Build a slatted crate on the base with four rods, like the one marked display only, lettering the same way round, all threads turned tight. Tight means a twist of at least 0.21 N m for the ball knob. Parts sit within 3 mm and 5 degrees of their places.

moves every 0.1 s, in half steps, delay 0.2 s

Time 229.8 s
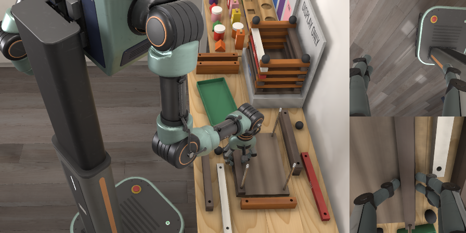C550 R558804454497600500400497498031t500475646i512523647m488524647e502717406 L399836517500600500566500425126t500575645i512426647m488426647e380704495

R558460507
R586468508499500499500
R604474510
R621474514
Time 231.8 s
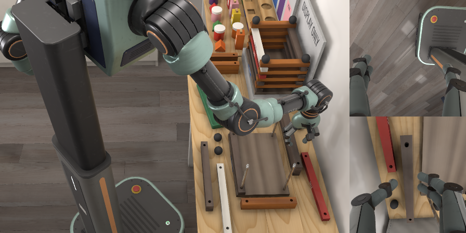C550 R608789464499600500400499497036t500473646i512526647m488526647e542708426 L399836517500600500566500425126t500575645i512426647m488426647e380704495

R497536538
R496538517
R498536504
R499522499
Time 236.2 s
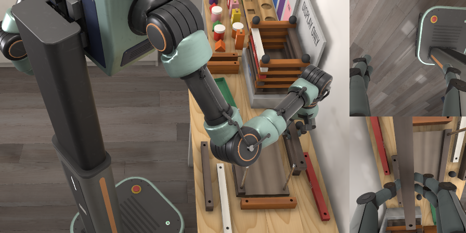C550 R596762452498600500400498498018t500482645i512517646m488517646e538704398 L399836517500600500566500425126t500575645i512426647m488426647e380704495

R496516504
R499516499
R500514500
R500514500
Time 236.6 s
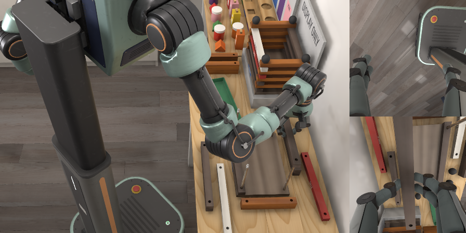C550 R594765455497600499400497499018t500482645i512517646m488517646e535708403 L399836517500600500566500425126t500575645i512426647m488426647e380704495

R499514501
R497514500
R497512500
R499506499
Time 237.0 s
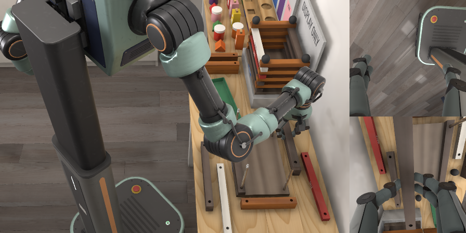C550 R594769455497600499400497499018t500482645i512517646m488517646e534709405 L399836517500600500566500425126t500575645i512426647m488426647e380704495

hold
hold
hold
R499518501
R500540500
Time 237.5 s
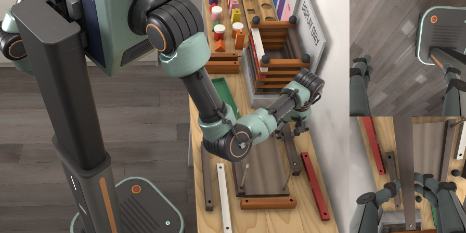C550 R594770455497600500400497499018t500482645i512517646m488517646e534709405 L399836517500600500566500425126t500575645i512426647m488426647e380704495

R497566500
R500580500
R499596501
R500596500
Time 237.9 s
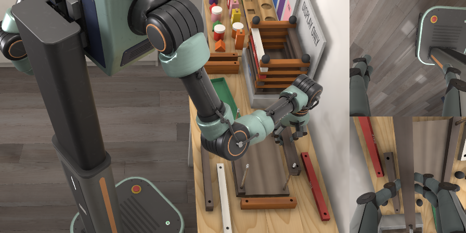C550 R594777454497600499400497499018t500482645i512517646m488517646e533710407 L399836517500600500566500425126t500575645i512426647m488426647e380704495

R497588500
R500572500
R497554500
R499532499
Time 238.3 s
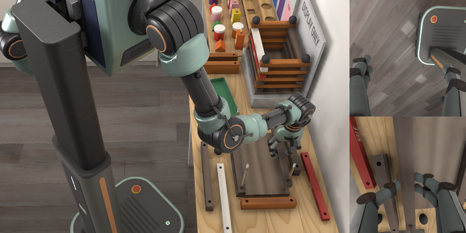C550 R594797454497600499400497499018t500482645i512517646m488517646e532713416 L399836517500600500566500425126t500575645i512426647m488426647e380704495

R497512500
hold
Rt500528486m500476489
hold
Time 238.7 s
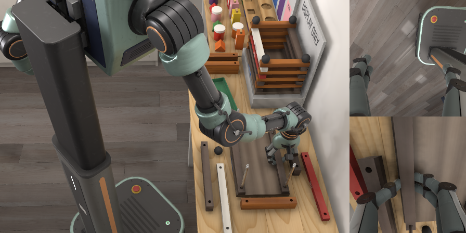C550 R594805455497600500400497499018t500482645i512517647m488517646e532713420 L399836517500600500566500425126t500575645i512426647m488426647e380704495

Rt500521490i500481492m500482492
R500498500t500508497i500493498m500494498
R500498500500500497500t500499500i500501500m500501500
Rt500498500i500502500m500502500
R499498499501500501500t500497500i500503500m500503500
Rt500497500i500504500m500504500
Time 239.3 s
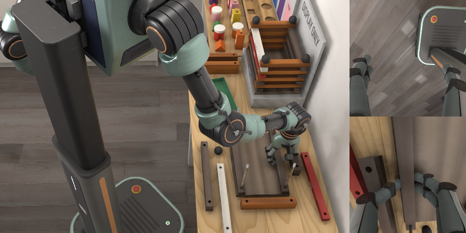C550 R594805455498600500400498499021t500480645i512518647m488518647e532713420 L399836517500600500566500425126t500575645i512426647m488426647e380704495

R500494500t500493500i500507500m500507500
R497476500500502500500t500495500
R492454497500506500500
R477432486499520499500
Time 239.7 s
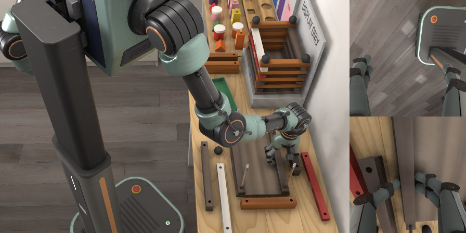C550 R594805454497600500400497499029t500476645i512522647m488523647e532713420 L399836517500600500566500425126t500575645i512426647m488426647e380704495

R459424473499536499500
R435434459500560500500
R420454448500578500500
R419472435500588500500
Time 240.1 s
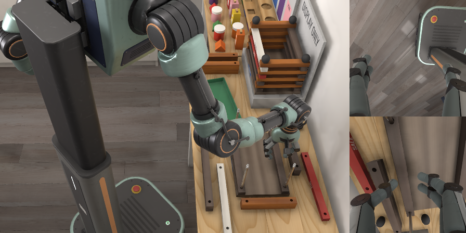C550 R589791451499600500402499517036t500473645i512526647m488526647e525712404 L399836517500600500566500425126t500575645i512426647m488426647e380704495

R431484425500592500500
R454500412500596500500
R476510403499594501500
R496518404499586501500
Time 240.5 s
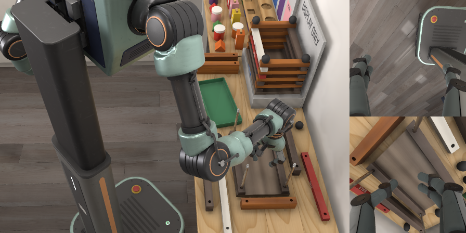C550 R574786437500600501431499572036t500473645i512526647m488526647e518703382 L399836517500600500566500425126t500575645i512426647m488426647e380704495

R506522408497578500500
R508518428499562499500
R505512452499542499500
R504506475500522500500
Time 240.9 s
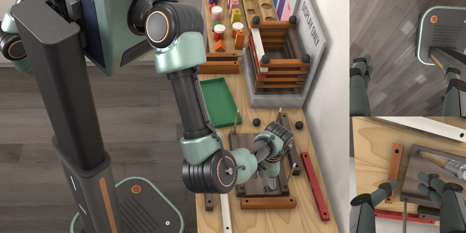C550 R572789420500600500476500597036t500473645i512526647m488526647e521694372 L399836517500600500566500425126t500575645i512426647m488426647e380704495

R502502487500512500500
hold
hold
hold
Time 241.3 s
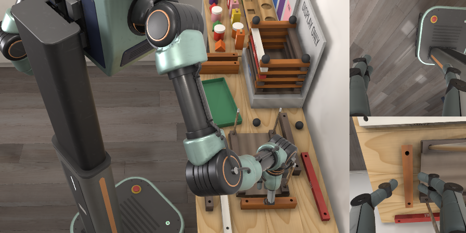C550 R573791412500600500497500600036t500473645i512526647m488526647e522690369 L399836517500600500566500425126t500575645i512426647m488426647e380704495

hold
hold
R498498504
hold
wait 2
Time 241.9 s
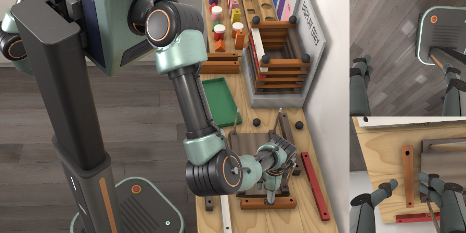C550 R573791413500600500498500600036t500473645i512526647m488526647e522690369 L399836517500600500566500425126t500575645i512426647m488426647e380704495

R515506502
R532514503
R547520504
R551526502
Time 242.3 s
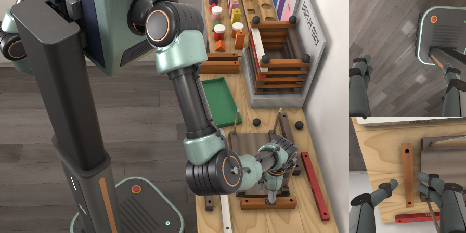C550 R576793413500600500498500600036t500473645i512526647m488526647e523693372 L399836517500600500566500425126t500575645i512426647m488426647e380704495

R541532503
R524538503
R511538501
R503532500
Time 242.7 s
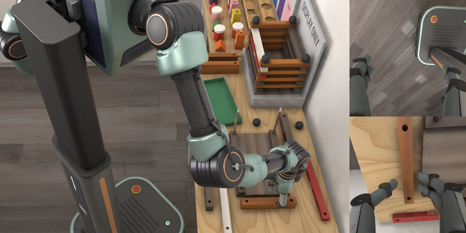C550 R584798413500600500498500600036t500473645i512526647m488526647e525698378 L399836517500600500566500425126t500575645i512426647m488426647e380704495

R499518501
hold
hold
hold
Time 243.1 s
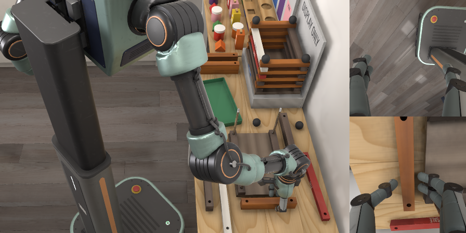C550 R585804413500600500498500600036t500473645i512526647m488526647e525703384 L399836517500600500566500425126t500575645i512426647m488426647e380704495

hold
hold
R500498497
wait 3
Rt500504501i500494500m500495500
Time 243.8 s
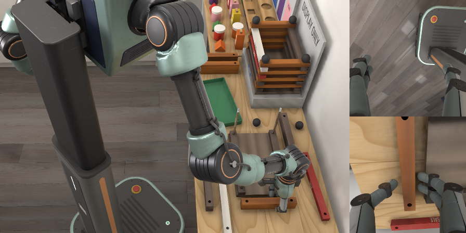C550 R585804413500600500498500600036t500473645i512526647m488526647e525702384 L399836517500600500566500425126t500575645i512426647m488426647e380704495

hold
Rt500504500i500494500m500495500
Rt500506500i500494500m500495500
Rt500506500i500494500m500495500
Rt500505500i500494500m500495500
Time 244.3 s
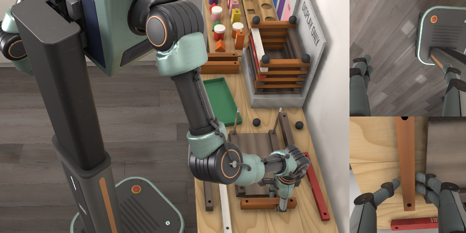C550 R585804413500600500498500600025t500478646i512519647m488521647e525702384 L399836517500600500566500425126t500575645i512426647m488426647e380704495

Rt500500499i500499499m500495500
Rt500507497i500494497m500496498
Rt500519492i500485494m500488495
Rt500530486i500478491m500481492
R499488501500502500500t500531484i500476489m500478490
